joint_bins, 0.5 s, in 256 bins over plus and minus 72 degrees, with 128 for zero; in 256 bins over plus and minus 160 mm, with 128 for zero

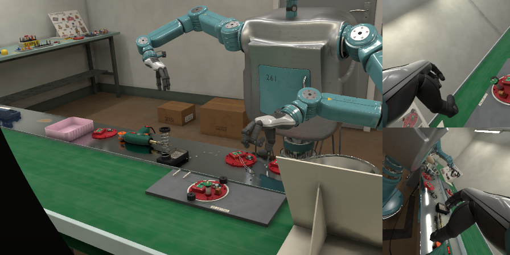R joints 80 122 -92 96 153 -79 -107, 233 -516 188, 11 23 -97, 42 87 26, 80, tips 15 -1 125, 21 94 125, 4 94 125. L joints 56 47 -65 125 -3 -58 68, 563 122 169, 55 -16 -82, -78 23 -58, 28, tips 16 -17 107, 16 -77 108, 6 -43 74. Torso joints 229. Base. Camera 1399 627 624, -71 -61 -36, -63 77 -6

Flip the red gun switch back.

done
